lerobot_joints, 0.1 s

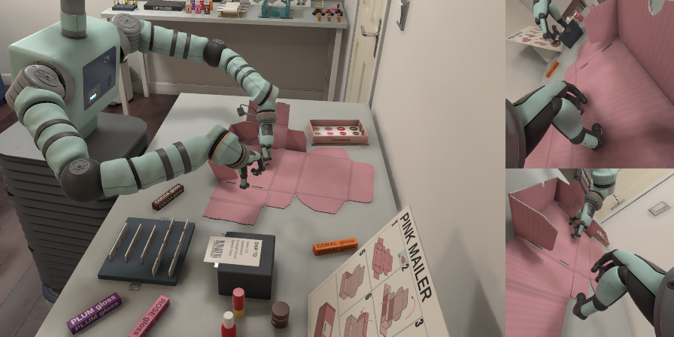R joints 64 56 -45 89 104 -61 -15, 604 -164 75, 19 6 -98, 41 90 14, 29, tips 13 10 93, 13 67 92, 5 37 62. L joints 78 40 -69 73 110 -56 -16, 593 51 1, 1 0 -100, -33 95 -1, 28, tips 13 -11 90, 13 -68 91, 5 -37 62. Torso joints 184. Base. Camera 771 -1044 726, -16 81 -56, 98 20 1
{"right_j1.pos": 63.6, "right_j2.pos": 56.3, "right_j3.pos": -45.4, "right_j4.pos": 89.2, "right_j5.pos": 104.1, "right_j6.pos": -60.8, "right_j7.pos": -15.1, "right_grip.pos": 36, "right_thumb_x.pos": 12.9, "right_thumb_y.pos": 10.0, "right_thumb_z.pos": 93.3, "right_index_x.pos": 13.3, "right_index_y.pos": 66.6, "right_index_z.pos": 91.9, "right_middle_x.pos": 5.5, "right_middle_y.pos": 36.8, "right_middle_z.pos": 62.2, "left_j1.pos": 77.6, "left_j2.pos": 40.0, "left_j3.pos": -68.8, "left_j4.pos": 73.2, "left_j5.pos": 110.0, "left_j6.pos": -55.8, "left_j7.pos": -15.9, "left_grip.pos": 35, "left_thumb_x.pos": 12.6, "left_thumb_y.pos": -11.1, "left_thumb_z.pos": 90.3, "left_index_x.pos": 13.0, "left_index_y.pos": -67.6, "left_index_z.pos": 91.1, "left_middle_x.pos": 4.8, "left_middle_y.pos": -36.8, "left_middle_z.pos": 62.4, "t1.pos": 183.7, "forward.pos": 0.0, "left.pos": 0.0, "turn_left.pos": 0.0}

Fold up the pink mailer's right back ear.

{"right_j1.pos": 64.0, "right_j2.pos": 50.5, "right_j3.pos": -45.1, "right_j4.pos": 79.3, "right_j5.pos": 101.6, "right_j6.pos": -57.3, "right_j7.pos": -18.9, "right_grip.pos": 36, "right_thumb_x.pos": 13.1, "right_thumb_y.pos": 10.6, "right_thumb_z.pos": 90.4, "right_index_x.pos": 13.5, "right_index_y.pos": 67.8, "right_index_z.pos": 91.0, "right_middle_x.pos": 5.5, "right_middle_y.pos": 37.2, "right_middle_z.pos": 62.4, "left_j1.pos": 76.6, "left_j2.pos": 38.8, "left_j3.pos": -68.9, "left_j4.pos": 71.3, "left_j5.pos": 110.1, "left_j6.pos": -55.4, "left_j7.pos": -17.6, "left_grip.pos": 38, "left_thumb_x.pos": 12.8, "left_thumb_y.pos": -10.2, "left_thumb_z.pos": 90.4, "left_index_x.pos": 11.0, "left_index_y.pos": -71.4, "left_index_z.pos": 93.2, "left_middle_x.pos": 4.8, "left_middle_y.pos": -36.8, "left_middle_z.pos": 62.4, "t1.pos": 182.7, "forward.pos": 0.0, "left.pos": -0.1, "turn_left.pos": 0.0}
